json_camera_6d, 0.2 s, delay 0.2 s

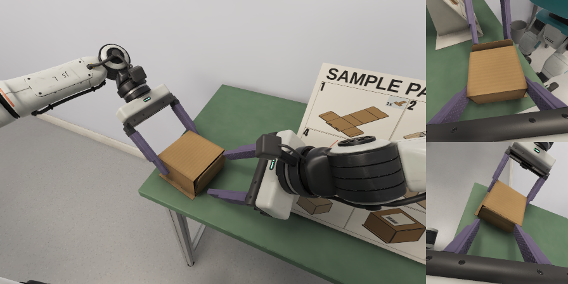R 22 68 435, -56 14 82, 38 -83 40, 80. L -77 29 510, 56 80 21, -61 57 -55, 114. Base. Head 14 46. Camera 427, 0 -69 -72
{"right": {"position": [0.022, 0.068, 0.435], "rotation": [-0.736, -0.539, -0.410, 0.383, -0.831, 0.404], "gripper": 0.080}, "left": {"position": [-0.077, 0.029, 0.510], "rotation": [0.561, -0.178, -0.808, -0.609, 0.573, -0.549], "gripper": 0.114}, "base": [0.000, 0.000, 0.000], "head": [0.243, 0.804]}

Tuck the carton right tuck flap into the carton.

{"right": {"position": [0.011, 0.059, 0.435], "rotation": [-0.778, -0.509, -0.367, 0.357, -0.840, 0.408], "gripper": 0.080}, "left": {"position": [-0.076, 0.030, 0.510], "rotation": [0.564, -0.180, -0.806, -0.608, 0.570, -0.552], "gripper": 0.105}, "base": [0.000, 0.000, 0.000], "head": [0.242, 0.804]}
